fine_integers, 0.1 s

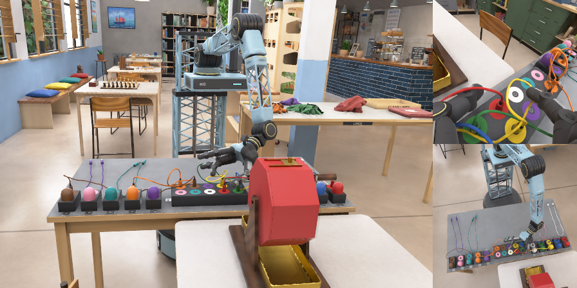R 870 -149 107, 44 -75 -49, -80 -58 16, 73, tips 0 -49 176, 30 125 157, 0 48 178, -30 124 157. Base. Camera 1984 -549 614, -91 29 -31, 30 95 4
87026,-14913,10668,20960,-9480,11052,7276,0,-4852,17564,3034,12459,15681,0,4753,17820,-3034,12432,15728,0,0,0

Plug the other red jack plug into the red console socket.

86613,-14223,10749,20960,-9480,11045,7272,0,-4911,17631,3034,12471,15741,0,4721,17821,-3034,12458,15711,-1,0,0
